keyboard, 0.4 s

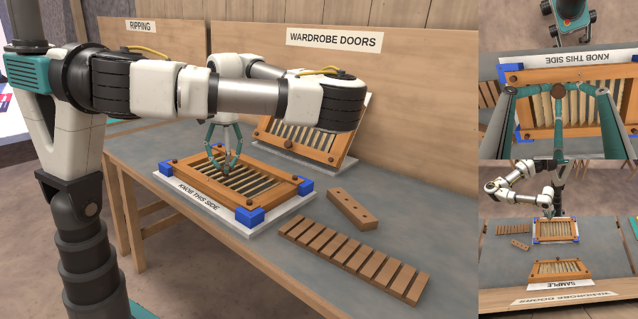R -40 429 862, 0 100 0, -17 0 98, 27, tips 0 -20 199, 17 10 199, -17 11 199. Base. Camera 549, 0 42 91, 100 0 0

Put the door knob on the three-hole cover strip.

> a36 f10 w17 q8 x15
